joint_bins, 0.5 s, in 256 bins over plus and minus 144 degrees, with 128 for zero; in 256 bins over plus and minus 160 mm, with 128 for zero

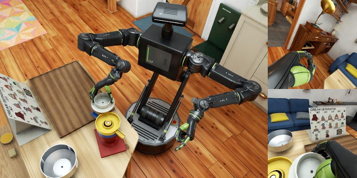R joints 105 31 -91 114 60 -107 149, 515 -121 1011, 44 22 -87, 45 -89 0, 85, tips 14 -10 124, 21 89 126, 4 91 125, -12 88 122, -27 88 109. L joints 80 85 -81 128 30 -42 140, 519 298 1019, 64 -63 -43, -70 -71 0, 0, tips 32 -78 94, 29 -110 121, 6 -40 64, -10 -37 59, -22 -38 54. Torso joints 337. Base. Camera 1061 375 1965, -57 -31 -76, -52 85 3

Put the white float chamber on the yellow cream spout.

127 123 129 125 128 128 128 183 128 128 128 128 128 128 128 128 128 128 128 128 128 128 128 128 128 128 128 128 128 128 0 128 128 128 128 128 128 128 128 128 128 128 128 128 128 128 128 128 128 128
